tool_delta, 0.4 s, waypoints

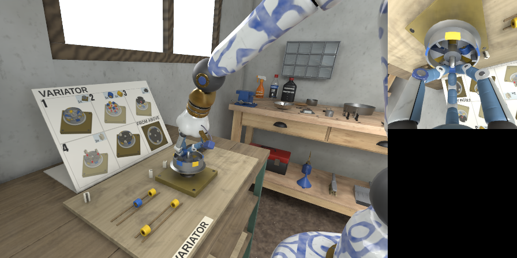R -16 255 559, -21 90 39, -98 -21 -2, 8, tips 0 -15 146, 13 7 146, -6 3 143. Base. Camera 356, 1 32 95, 100 -5 0

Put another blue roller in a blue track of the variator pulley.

R502499504500500500492t500506497i494492496m501500499 B500500500
